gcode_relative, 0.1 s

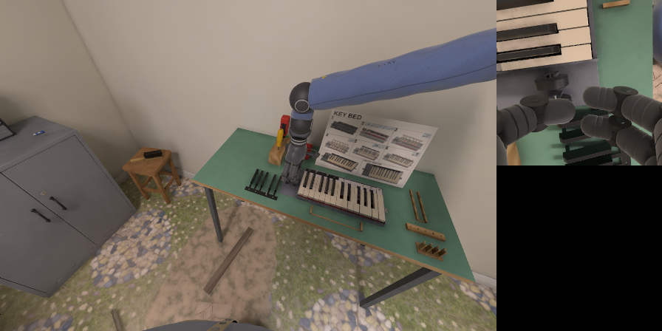R 724 -81 108, 0 -6 -100, -91 41 -3, 6, tips 0 -16 158, 15 13 159, -15 13 159. Base. Camera 131 5 704, 71 14 -69, 19 -98 -1

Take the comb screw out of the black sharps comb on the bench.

G91 G1 X-2.1 Y4.5 Z-1.9 A-0.2 B0.0 C2.7 S5.6
